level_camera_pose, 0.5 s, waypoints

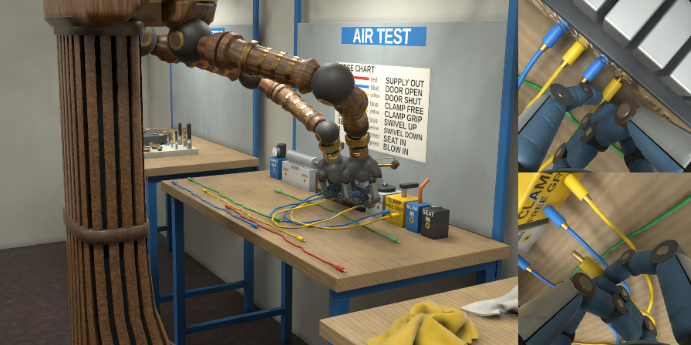R 342 556 2173, 15 97 17, -87 21 -43, 0, tips 0 35 115, 11 1 157, 0 -7 139, -11 1 157. L 292 581 2430, 22 87 44, 87 -38 31, 0, tips 0 -35 115, 9 -7 177, 0 7 139, -14 -7 178. Base. Camera 628, 0 20 98, 100 0 0
R586639793515597517413521457000t500500500i500500500m500500500r500500500 L573645857522587544587462531000t500500500i500500500m500500500r500500500 B500500500

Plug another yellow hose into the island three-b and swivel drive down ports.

R586639793515597517412521457000t500499505i492500494m500495492r508500494 L578644860523587544587461531000t500501505i485509491m500508489r513507493
